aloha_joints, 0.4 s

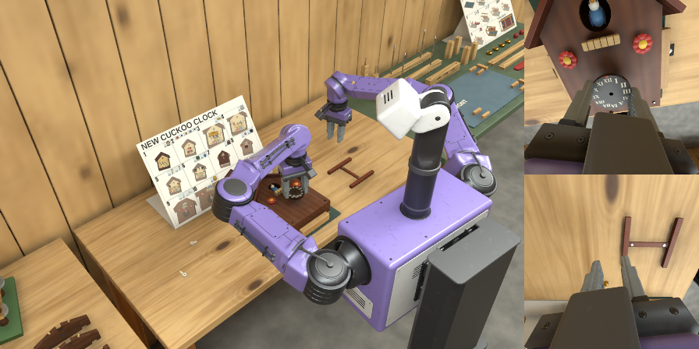R joints 112 33 57 64 87 97 -115, 628 -275 967, -1 0 -100, -95 -31 0, 29. L joints 104 18 79 90 -46 -100 85, 493 8 960, 0 0 -100, -27 -96 0, 53. Torso joints 720. Base. Camera -460 726 2031, 65 -41 -64, -57 -82 -5
[1.815, 0.319, 1.377, 1.564, -0.798, -1.754, 1.476, 0.56, 1.955, 0.575, 0.993, 1.113, 1.513, 1.694, -2.000, 0.31, 0.720, 0.000, 0.000, 0.000]

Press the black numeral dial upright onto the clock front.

[1.801, 0.319, 1.368, 1.566, -0.813, -1.737, 1.465, 0.45, 1.955, 0.575, 0.993, 1.113, 1.513, 1.694, -2.000, 0.31, 0.720, 0.000, 0.000, 0.000]
